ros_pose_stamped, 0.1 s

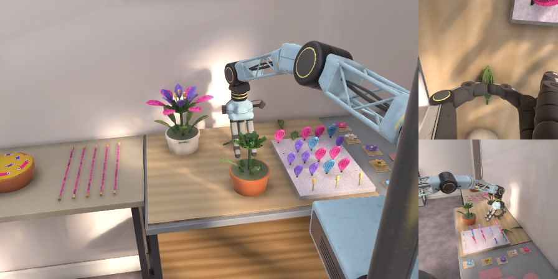R 955 256 28, 0 0 -100, -100 -7 0, 0, tips 0 -13 158, 30 116 164, 0 7 160, -30 116 164. Camera -433 467 864, 86 -6 -51, -9 -100 -3
pose: {position: {x: 0.9552, y: 0.2562, z: 0.0283}, orientation: {x: 0.730, y: -0.684, z: 0.001, w: 0.001}}
gripper: {position: 0.0000}
thumb: {thumb_x: 0.0000, thumb_y: -0.0130, thumb_z: 0.1579}
index: {index_x: 0.0303, index_y: 0.1165, index_z: 0.1641}
middle: {middle_x: 0.0000, middle_y: 0.0069, middle_z: 0.1603}
ring: {ring_x: -0.0303, ring_y: 0.1164, ring_z: 0.1642}

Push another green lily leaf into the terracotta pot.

pose: {position: {x: 0.9553, y: 0.2564, z: 0.0291}, orientation: {x: 0.730, y: -0.684, z: 0.001, w: 0.001}}
thumb: {thumb_x: 0.0000, thumb_y: -0.0121, thumb_z: 0.1571}
index: {index_x: 0.0303, index_y: 0.1193, index_z: 0.1617}
middle: {middle_x: 0.0000, middle_y: 0.0046, middle_z: 0.1595}
ring: {ring_x: -0.0303, ring_y: 0.1197, ring_z: 0.1613}
